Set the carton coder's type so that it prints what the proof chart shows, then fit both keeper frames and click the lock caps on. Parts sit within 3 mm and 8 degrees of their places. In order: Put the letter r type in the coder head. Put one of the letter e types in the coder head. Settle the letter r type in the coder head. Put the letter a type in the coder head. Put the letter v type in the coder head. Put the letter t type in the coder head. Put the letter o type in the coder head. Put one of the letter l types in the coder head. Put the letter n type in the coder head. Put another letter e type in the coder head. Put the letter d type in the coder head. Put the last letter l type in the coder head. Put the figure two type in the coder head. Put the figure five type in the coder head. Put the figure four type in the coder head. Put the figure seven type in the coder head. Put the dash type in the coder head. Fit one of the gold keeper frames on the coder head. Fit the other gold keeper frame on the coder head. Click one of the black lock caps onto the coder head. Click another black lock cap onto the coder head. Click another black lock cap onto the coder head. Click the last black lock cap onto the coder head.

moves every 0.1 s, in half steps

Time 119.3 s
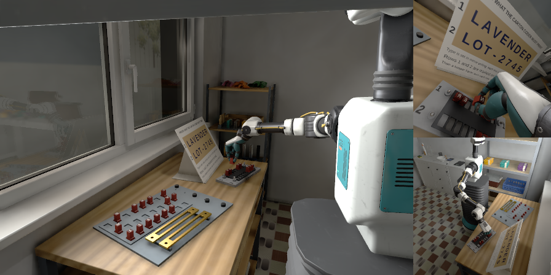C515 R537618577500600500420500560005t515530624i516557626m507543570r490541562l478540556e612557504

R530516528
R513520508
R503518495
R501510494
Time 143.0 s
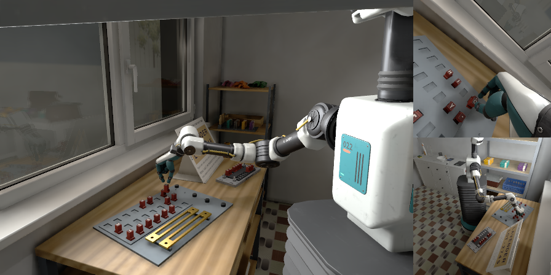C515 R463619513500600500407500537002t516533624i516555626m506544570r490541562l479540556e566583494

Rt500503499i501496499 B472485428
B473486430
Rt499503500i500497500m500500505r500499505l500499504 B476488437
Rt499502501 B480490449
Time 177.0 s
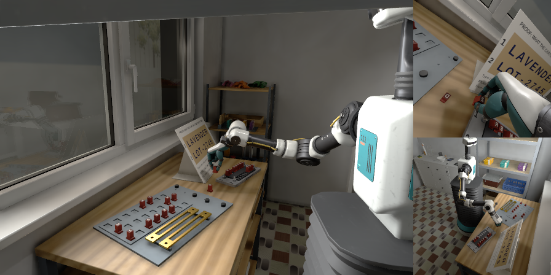C515 R514619550500600500415501552005t515530624i516558626m507544570r490540562l479539556e609583507

R569494601
R559494586502500502500
R548494568
R533494546
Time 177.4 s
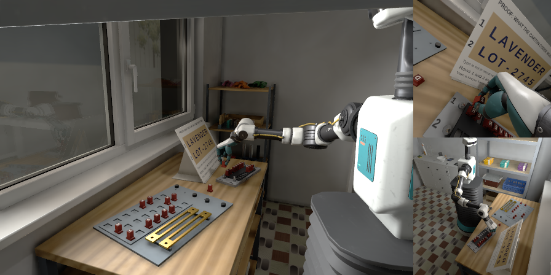C515 R525619567500600500414500552005t515530624i516558626m507544570r490540562l479539556e616569514

R522494529500500500500
R514496514
hold
hold
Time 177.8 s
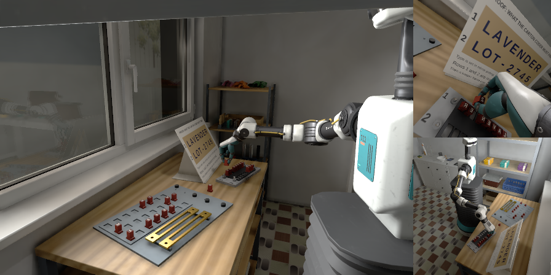C515 R528619572500600500414500551005t515530624i516558626m507544570r490540562l479539556e617567515

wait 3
R501496496
hold
R501496496
hold
hold
B498502497
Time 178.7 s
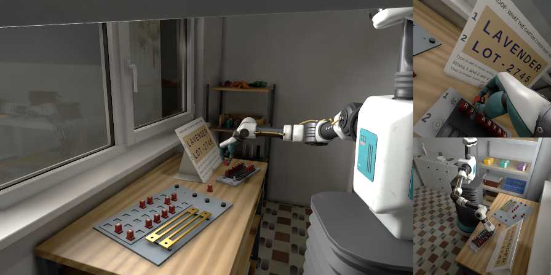C515 R528619572500600500414500552005t515530624i516558626m507544570r490540562l479539556e617567515

B493508485
B485516470
B481521462
B484517468
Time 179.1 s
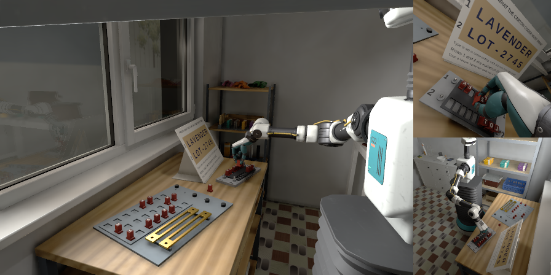C515 R548618571500600500419500558005t515530624i516558626m507544570r490540562l479539556e630566509

hold
hold
hold
hold
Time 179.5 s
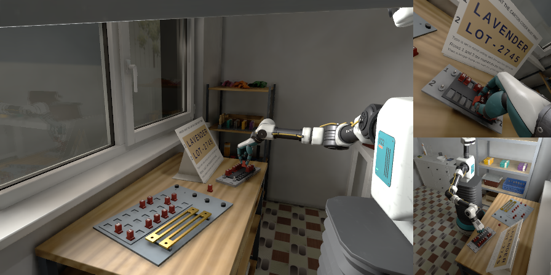C515 R551620571500600499420500560005t515530624i516558626m507544570r490540562l479539556e634568505

hold
hold
hold
hold
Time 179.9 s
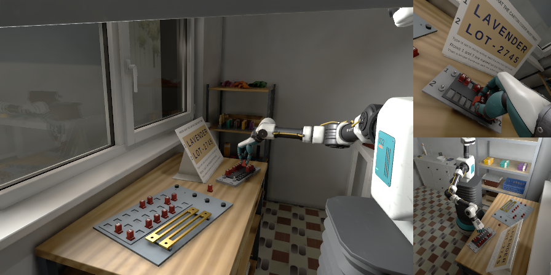C515 R552618571500600500420500559005t515530624i516558626m507544570r490540562l479539556e634567506

hold
hold
hold
hold
R503500495
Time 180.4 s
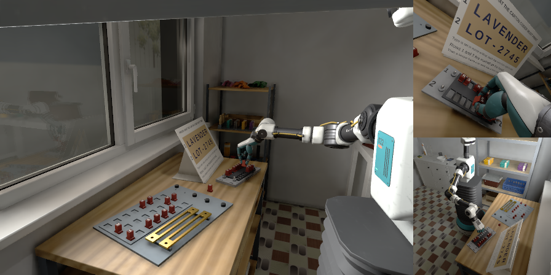C515 R551619571500600500420500560005t515530624i516558626m507544570r490540562l479539556e634567506

R505508495
R505512495
R503510495
R501506496
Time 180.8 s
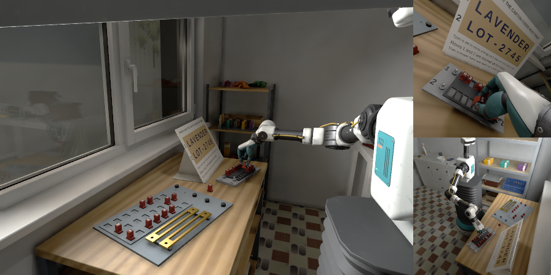C515 R552621571500600500420500559005t515530624i516558626m507544570r490540562l479539556e635568505

R501504496
hold
R502498498
hold
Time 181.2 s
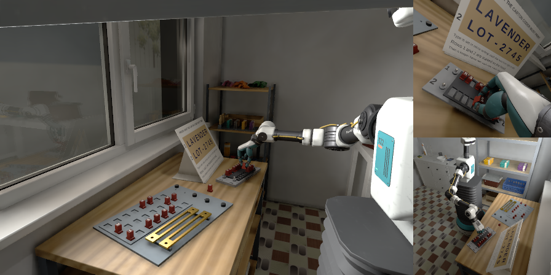C515 R552622571500600500420500560005t515530624i516558626m507544570r490540562l479539556e634569505

hold
hold
R499514496502500502500
R498530498505500503500
R498538498
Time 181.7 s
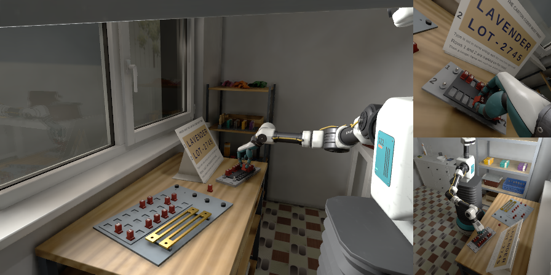C515 R551625571499600501420499560005t515530624i516558626m507544570r490540562l479539556e634572504

R500528498
R501520496
R501514496
R502508498
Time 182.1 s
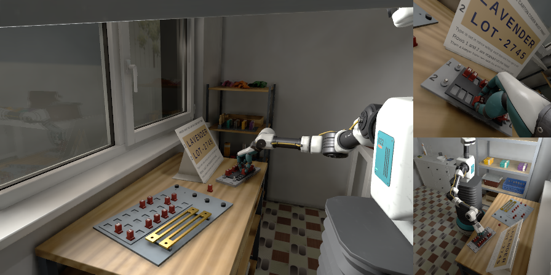C515 R551630571499600502420498559005t515530624i516558626m507544570r490540562l479539556e632576502

R502506498
R502504498
R500504498
hold
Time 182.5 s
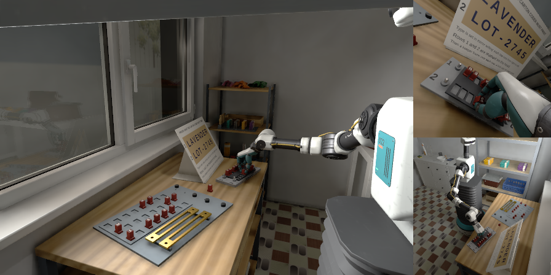C515 R551631571498600502420497559005t516530625i516557626m507544570r490540562l479539556e631577502

R502502498
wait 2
Rt500504499i500497499m500500499
R502498498t500501500i500499500
R502496498t500499500i500501500m500500501
R502492498t500497500i500503500m500500501
R501480496t500495500i500505500
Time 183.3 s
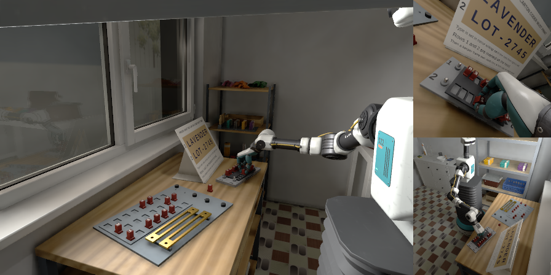C515 R551631571498600502420498560008t516528625i516558626m507544571r490540562l479539556e631577502

R499466494t500487499i499516499m500500502r500500502l500500502
R487450482t500492500i499514500
R469446466t499497500i499510500
R441456442t500502500m500500502r500500502l500500502
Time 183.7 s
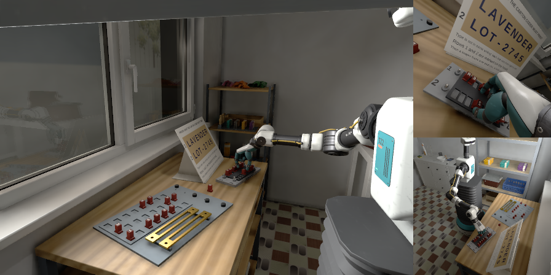C515 R549624569499600502420498559024t515519624i515573626m507544572r490540564l479539558e633573503

R420476421498500500500
R406492409t500501500
R402496407498500498500r500500501
R402498407
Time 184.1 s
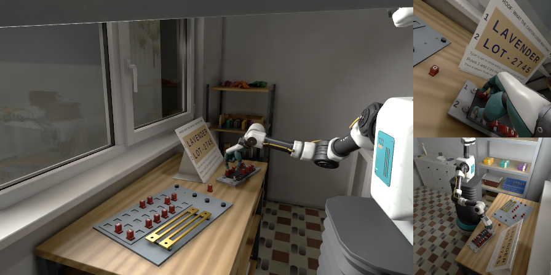C515 R532622554499600501420498560023t515521624i515573626m507544574r490540566l479539559e621586496

R404496407
R406498407500500498500
R410502412i500499500
R425512426
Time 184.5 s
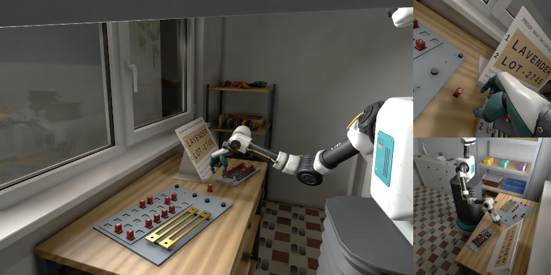C515 R516622539500600500420499560023t515521624i515573626m507544574r490540566l479539559e600597483

R446520447
R471524470
R490526487
R501520496
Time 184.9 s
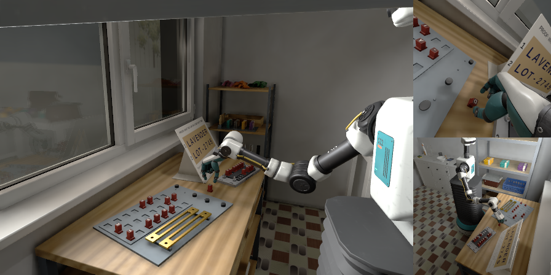C515 R507627530500600500420500560022t515521624i515572626m507544574r490540566l479539559e593600476

R504512499
R502504498
hold
hold
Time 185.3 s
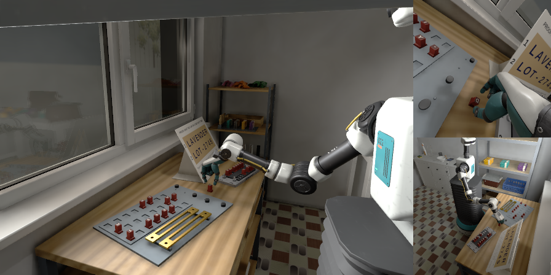C515 R507629530500600500420500560022t515521624i515572626m507544574r490540566l479539559e593600475

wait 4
R502494500
hold
hold
hold
R502514498t500505500i500493500
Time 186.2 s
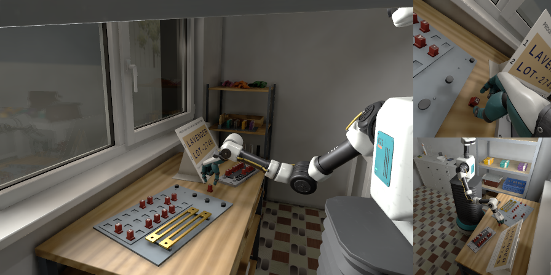C515 R507629530500600500420500560022t515521624i515572626m507544574r490540566l479539559e593600475

R502532498500498500500
R502538498t500505500i500493500
R502526498t500505500i501493500
R500510498t500504500i501493500
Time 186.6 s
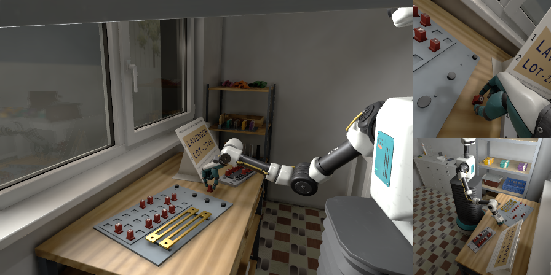C515 R507635531500600500419500559013t515527625i515564626m507544574r490540566l479539559e594601474

R502502498500500500500t500505500i501493500
Rt500505500i501493500
Rt499505500i500493500
Rt500503499i500495498
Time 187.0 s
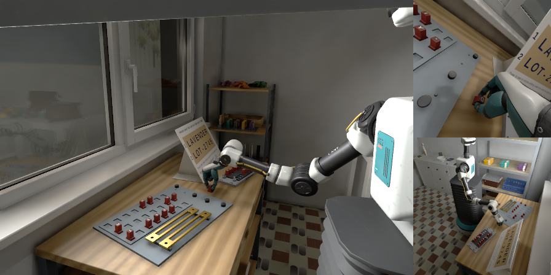C515 R507636531500600500419500559006t515530625i516558627m507544574r490540566l479539559e594601474

Rt500504498i500495497m500499498r500500498l500500498
Rm500500497r500500497
Rt501504499l500500497
Ri501496499m500500497r500500498l500501498
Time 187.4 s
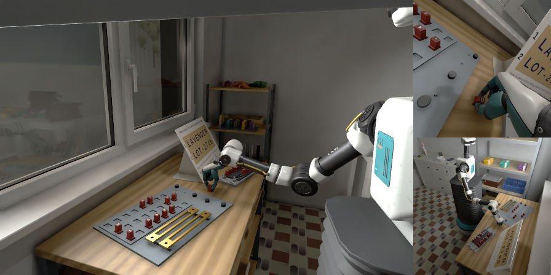C515 R507636531500600500419500559006t515530624i516557625m507544571r490540563l479539557e594601474

R502488498
R502478498
R502456498
R502432500
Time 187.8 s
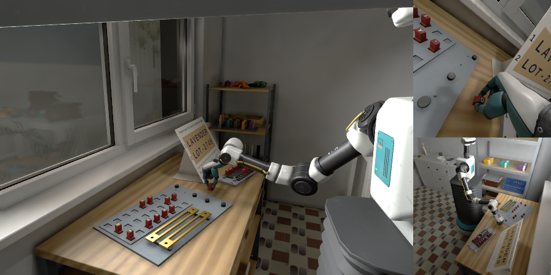C515 R507633531500600500419500559006t515530624i516557626m507544570r491540562l478540556e594601475

R513420518
R534424550
R556444581r499501499
R567466599
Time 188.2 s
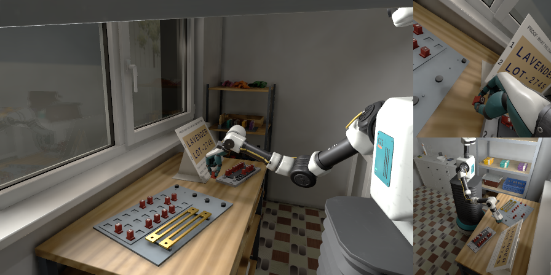C515 R512620538500600500419500559006t515530624i516557626m507544570r490541562l478540556e597595483

R574482606
R574488608
R574490608
R572492607
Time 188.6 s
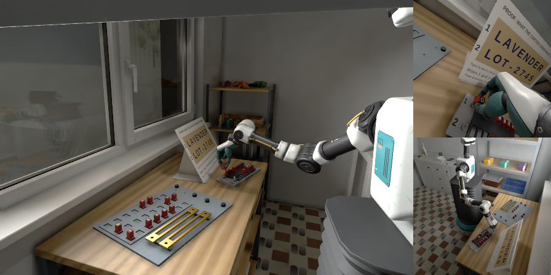C515 R525618559500600500419500559006t515530624i516557626m507544570r490541562l478540556e606586495

R564494594
R553500575
R535508547
R520516523
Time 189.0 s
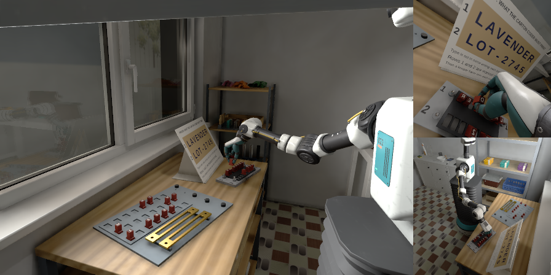C515 R536619574500600500419500559006t515530624i516557626m507544570r490541562l478540556e607579499

R507518507
R502514498
R501506496
hold
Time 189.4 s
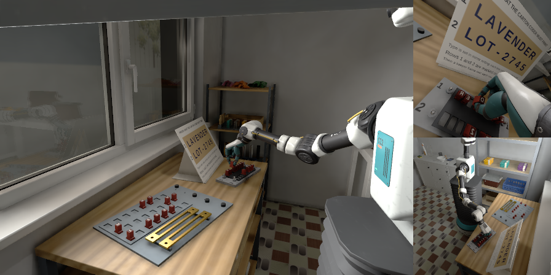C515 R536622575500600500419500559006t515530624i516557626m507544570r490541562l478540556e606579499

hold
hold
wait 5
R499512496500502498500
R500528498
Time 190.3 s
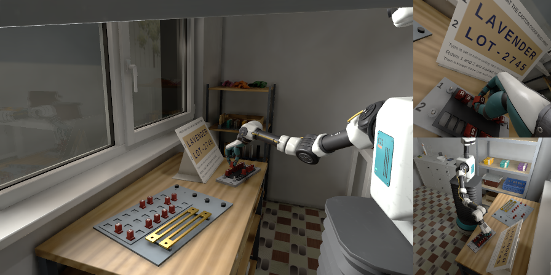C515 R536623575501600500419500559006t515530624i516557626m507544570r490541562l478540556e606579499

R499536496498502498500
R502528498
R502520498
R502514498
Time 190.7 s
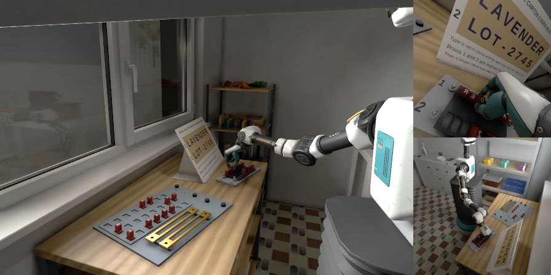C515 R536629575501600499420502560006t515530624i516557626m507544570r490541562l478540556e602580497

R502508498502500500500
R501506496
hold
R502500498
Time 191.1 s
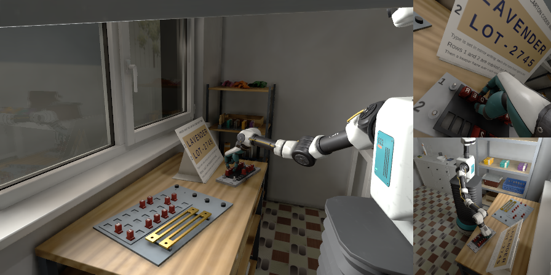C515 R536631576501600499420502560006t515530624i516557626m507544570r490541562l478540556e601581496

R502498498
hold
R503498495
hold
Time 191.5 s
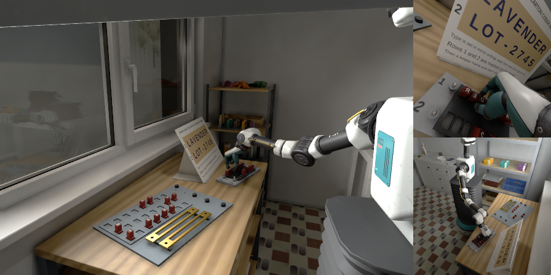C515 R536632576502600499420502560006t515530624i516557626m507544570r490541562l478540556e601581496

hold
Ri500498499
R503494495t500501500i500499500
Rt500499500i500501500
R501490496t500496500i500503500
R502480498t500494500i500505500
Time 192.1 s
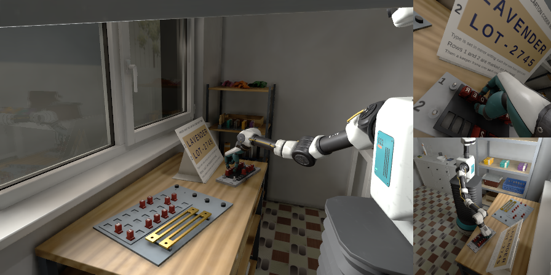C515 R536632576502600499420502560008t515528625i516559626m507544570r490541562l478540556e602581496

R499466494t500489500i499515500m500500502r500500502l500500501
R491450483t500494500i499513500r500499503l500499502
R481446464l501499503
R460454435t500501500m499500502r500500502
